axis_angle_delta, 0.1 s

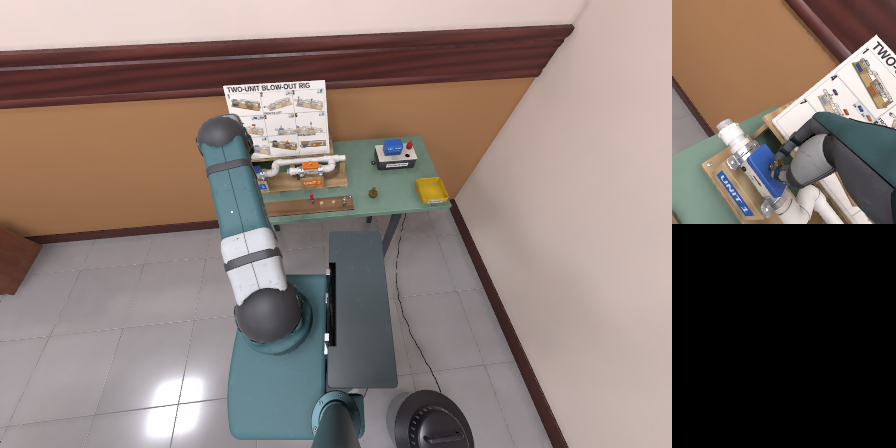R 313 -669 154, 0 0 -100, 33 -94 0, 1, tips 11 34 125, 18 56 126, 6 45 70. Base. Head -90 58. Camera -60 104 912, 0 -53 -85, -100 0 0

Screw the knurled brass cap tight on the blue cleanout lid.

position: 0.0 0.0 0.0; gripper: 0.0; thumb: 0.8 1.2 -0.4; index: 0.1 -1.1 -0.4; middle: 0.0 0.0 0.0
base: 0.0 0.0 0.0
